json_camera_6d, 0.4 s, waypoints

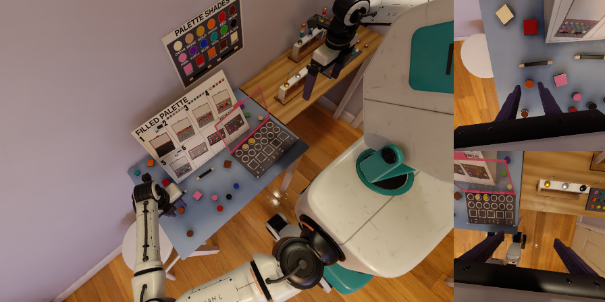R 325 -228 718, 14 42 90, 79 -60 16, 128. L -193 231 825, 14 43 89, 72 -66 20, 44. Base. Camera 857, -13 -42 -90
{"right": {"position": [0.325, -0.228, 0.718], "rotation": [-0.603, -0.682, 0.415, 0.786, -0.596, 0.163], "gripper": 0.128}, "left": {"position": [-0.193, 0.231, 0.825], "rotation": [-0.677, -0.619, 0.399, 0.723, -0.659, 0.205], "gripper": 0.044}, "base": [0.000, 0.000, 0.000]}

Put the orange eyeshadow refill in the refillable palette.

{"right": {"position": [0.325, -0.228, 0.718], "rotation": [-0.603, -0.682, 0.415, 0.786, -0.596, 0.162], "gripper": 0.128}, "left": {"position": [-0.190, 0.241, 0.846], "rotation": [-0.677, -0.619, 0.398, 0.723, -0.659, 0.205], "gripper": 0.044}, "base": [0.000, 0.000, 0.000]}
